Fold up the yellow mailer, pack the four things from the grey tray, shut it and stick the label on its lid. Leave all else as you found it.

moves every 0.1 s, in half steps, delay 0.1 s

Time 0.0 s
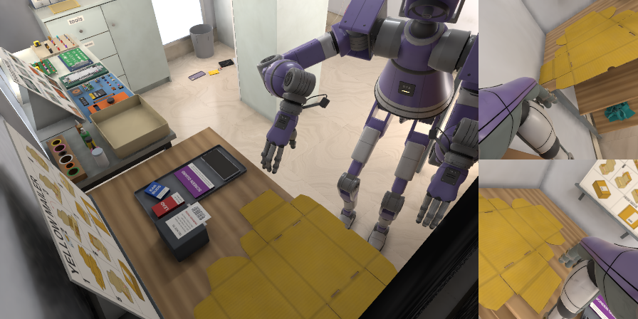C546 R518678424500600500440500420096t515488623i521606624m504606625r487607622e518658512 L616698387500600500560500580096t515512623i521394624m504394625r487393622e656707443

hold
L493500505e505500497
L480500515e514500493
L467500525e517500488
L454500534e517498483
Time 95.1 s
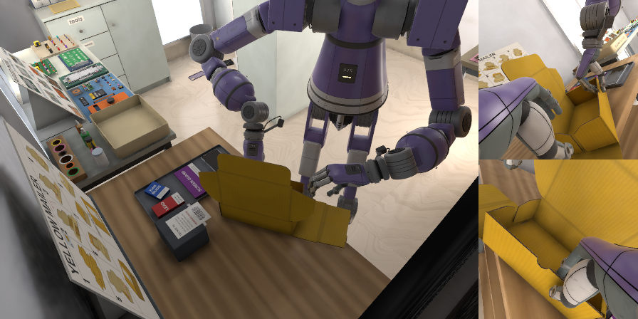C546 R499709431500600501481501402000t516539623i521552626m505551624r488547620e462635513 L544691401450586502586550498049t515485624i521422625m504422625r487421622e645671443

hold
hold
L521510507502498504500t500505500i500494500m500494500r500494500
L544522516505498509500
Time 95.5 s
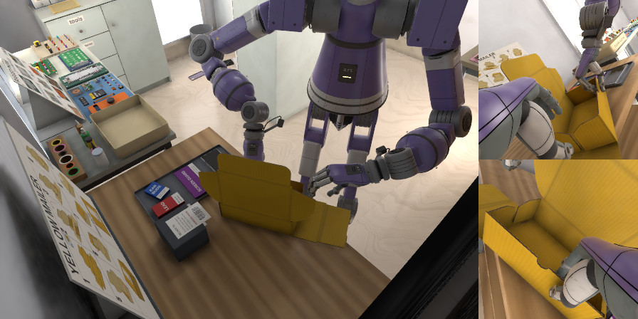C546 R499709431500600501481501402000t516539623i521552626m505551624r488547620e462635513 L545692402449586502586551498049t515485624i521421625m504422625r487421622e646671444

L566534523510498513500
L581544528512496517500
L581554528512496520500
L569560520510498519500
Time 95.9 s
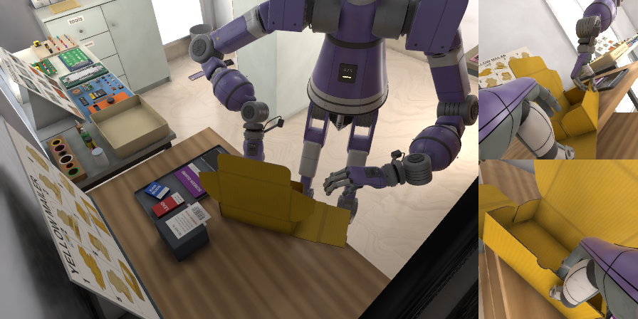C546 R499709431500600501481501402000t516539623i521552626m505551624r488547620e462635513 L560699407440580506580560504059t515490624i521416625m504416625r487415622e655669454

L541568507506500518500
L516574500503502515500
L501570493501502511500
L495558488501502508500
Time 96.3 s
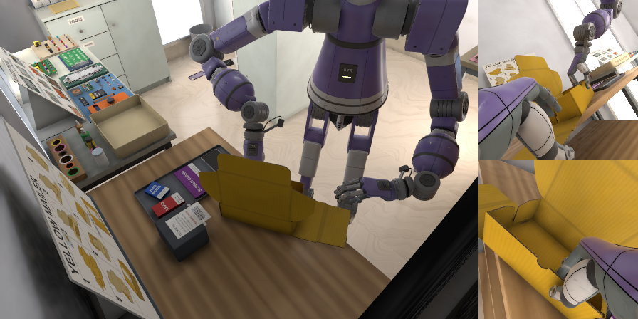C546 R499709431500600501481501402000t516539623i521552626m505551624r488547620e462635513 L567714409430571509572570506059t515490624i521416625m504416625r487415622e653671462

L486536476
L478516464499500502500
L472504459500500500500
L469498462
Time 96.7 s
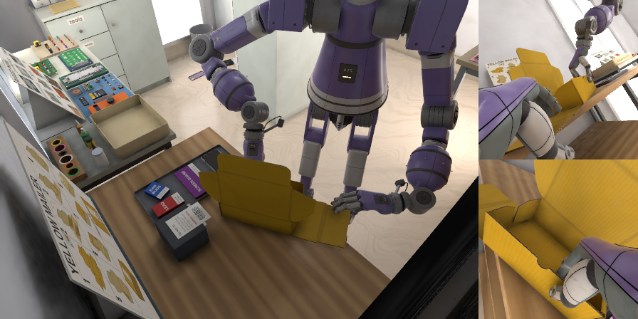C546 R499709431500600501481501402000t516539623i521552626m505551624r488547620e462635513 L563720403427568509569572506059t515490624i521416625m504416625r487415622e644674456

L472490474
L480480489
L488466498
L493450502498500499500
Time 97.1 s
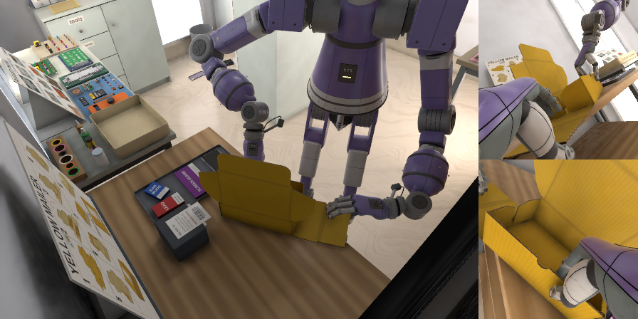C546 R499709431500600501481501402000t516539623i521552626m505551624r488547620e462635513 L558717399428569510569572506060t515491624i521416625m504416625r487415622e640674451

L485438506496504492500t500500501
L474432510496506486500e534486487
L463430514494508485500t501500501e529484472
L454434519493512484500e515486463
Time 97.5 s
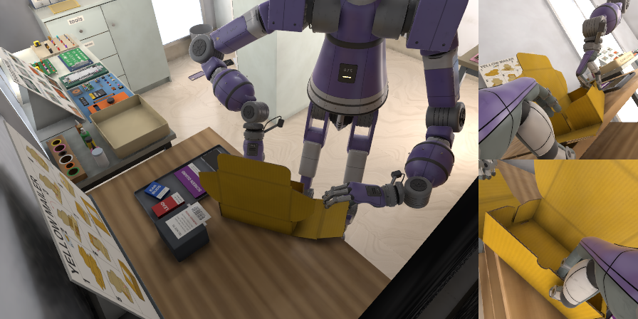C546 R499709431500600501481501402000t516539623i521552626m505551624r488547620e462635513 L555704400434574510575567502062t515492625i521416625m504416625r487415622e646672451

L444442524491516485500t501498500
L439450527491516485500
L432460529490518487500t500496500
L428470531492518488500
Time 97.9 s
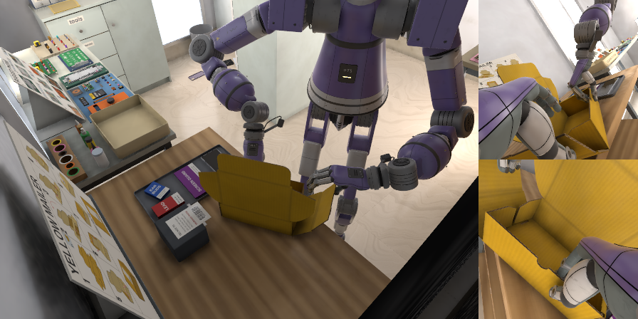C546 R499709431500600501481501402000t515539623i521552626m505551624r488547620e462635513 L543692406444582511581557489062t515493625i521416625m504416625r487415622e646670442

Rt499524489i498479489m500498499 L428482531495516491500t500496500
L431494531496514492500
L440504526497510495500t501497499
L449510521
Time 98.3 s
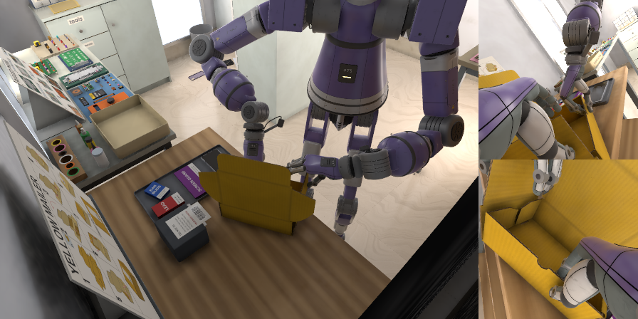C546 R499709431500600501481501402000t515539623i520552625m505551624r488547620e462636513 L528689412452586514583550477059t515490625i521416625m504416625r487415622e635670434

L459516515
L467520512
L481518508
L491510505t501494501
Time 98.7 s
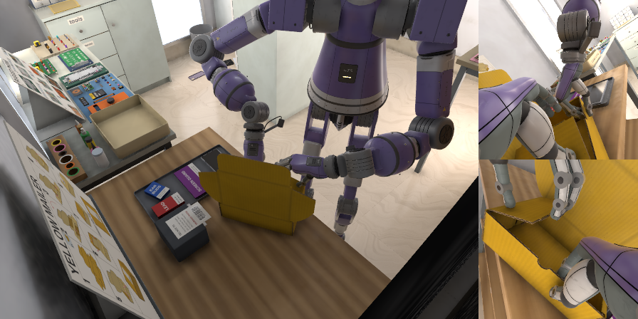C546 R499709431500600501481501402000t515539623i520552625m505551624r488547620e462636513 L521692415453587514584549476063t515493624i521416625m504416625r487415622e628671434

L496506502t501495501
hold
hold
L513496485500500503500t500496500i500501500m500501500r500501500
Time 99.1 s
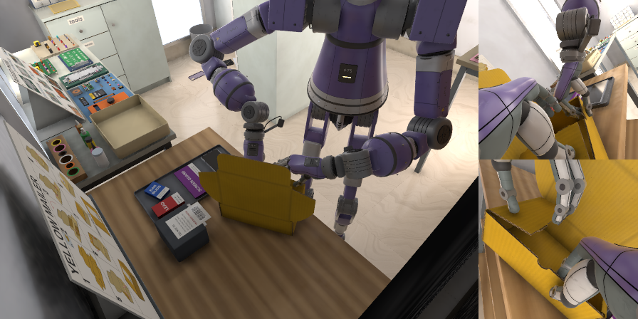C546 R499709431500600501481501402000t515539623i520552625m505551624r488547620e462636513 L520693415453587514584549476058t515489624i521416625m504416625r487415622e627671434

L530488467502500504500t500495500i500505500m500505500r500505500
L545482449502500507500t499498500
L555478439502500507500i500501500m501500500r500504500
L567478441502500504500t499492499i500503500m500501500r500502500
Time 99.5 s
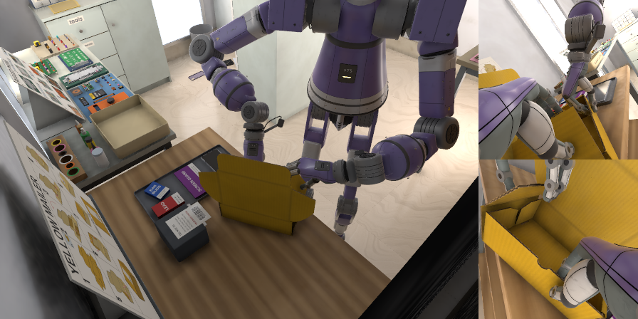C546 R499709431500600501481501402000t515539623i520552625m505551624r488547620e462636513 L527689408450585515582552476050t516485624i521420625m504420625r487420622e630670432

L574482447502498504500t500491499i500503500r500504500
L584490455i500504500m500502500r500501500
L594494458t500505501i500501500m500502500
L593496463i500499500
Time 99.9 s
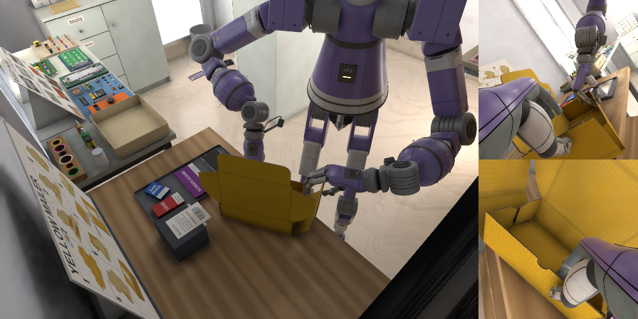C546 R499709431500600501481501402000t515539623i520552625m505551624r488547620e462636513 L544686397448584515581554477041t516477624i521423625m504421625r488422622e640666430

L581502468r500499500
Rt500524490r500499500 L557528477
L527552489
L501562498
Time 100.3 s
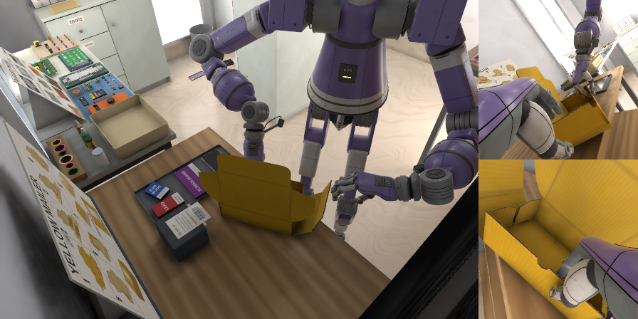C546 R499709431500600501481501402000t515539623i520552625m505551624r488547621e462636513 L560689391447584515581555477048t515484625i521422625m504422625r487421622e650663431

L481554508
L459530515
L442502520
L434490523
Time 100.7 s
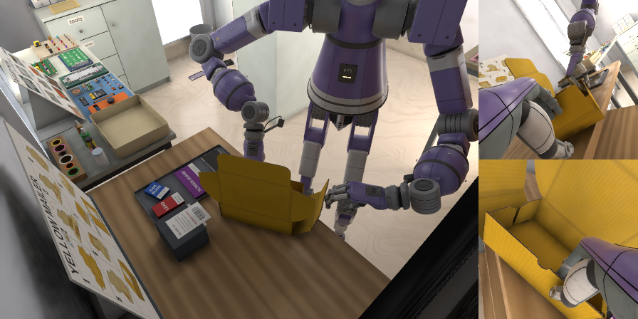C546 R499709431500600501481501402000t515539624i520552625m505551624r487547621e462636513 L554698393448584515581555477048t515484625i521422625m504422625r487421622e646666433

L432488527
L429490527
L430494525
L433504525
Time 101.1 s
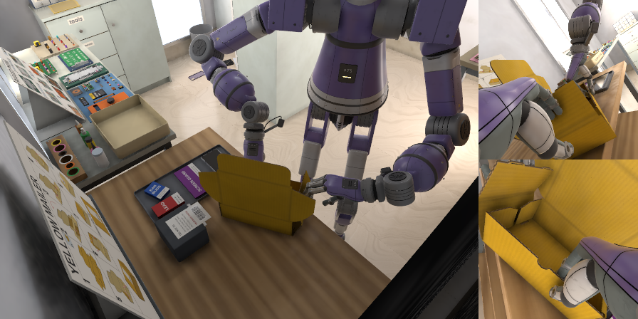C546 R499709431500600501481501402000t515539624i520552625m505551624r487547621e462636513 L539696399448584515581554477047t515484625i521422625m504422625r487421622e638668432

L439514520498500499500
L452522515496502492500
L463526511496504483500
L475524508493504474500
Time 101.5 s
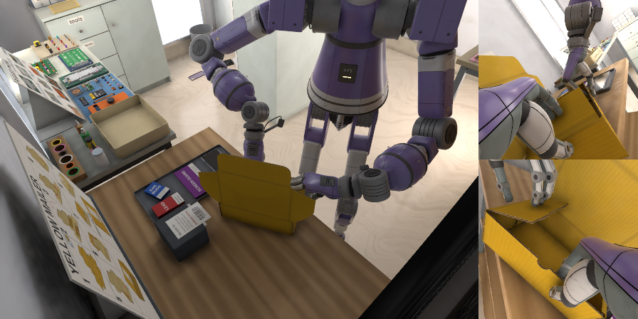C546 R499709431500600501481501402000t515539624i520552625m505551624r487547621e462636513 L528699403451586514583551476047t515484625i521423625m504422625r487421622e629670432

Rr501498499 L485520506490504468500
L490518502488506467500
L490520502488506467500m500498500
L492524504490506468500m500498501
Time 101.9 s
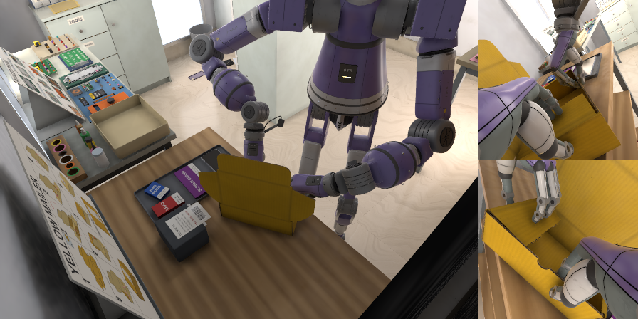C546 R499709431500600501481501402000t515539624i520552625m505551624r488547621e462636513 L525703404473596509591529469047t515484625i521422625m504422625r487421622e624667426

L495526503490504468500
L496528502490504474500
L496528502491504480500
L497520500496502486500m500501500
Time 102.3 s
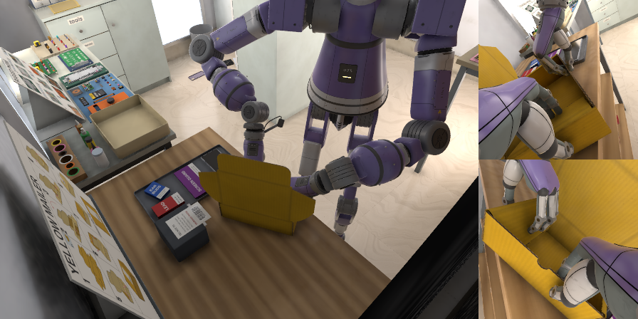C546 R499709431500600501481501402000t515539624i520552625m505551624r488547621e462636513 L525709404493600502593507465049t515485625i521422625m504420626r487421622e617665422

Lm500502500
hold
hold
L503504497t500494499m500501499r500505500
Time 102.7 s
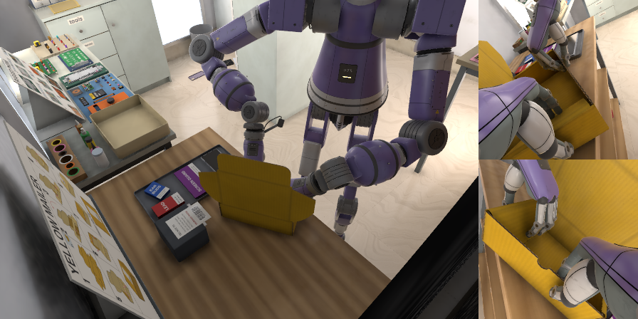C546 R499709431500600501481501402000t515539624i520552625m505551624r488547621e462636513 L525710404497600501593503464049t515485625i521421625m504420626r487421622e615664421

L505506497
L505506497t500495500r500505500
L505504497498500499500t500501500i500501500r500501500
L505504497t500495500i500505500m500502500r500502499
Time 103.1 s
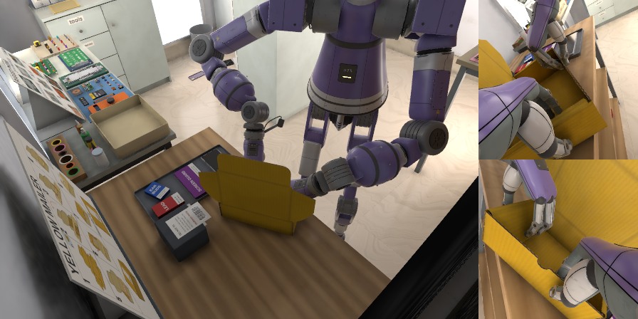C546 R499709431500600501481501402000t515539624i520552625m505551624r488547621e462636513 L526711404497600501593503464044t515480624i521421625m504421625r487424622e615664421

L507504495500502497500t500495499i500504500
L507504495t500494499i500505500m500503500r500502500
L507504495t500496499i500505499m500503500r500501500
L505504497498500499500t500497500m500503500
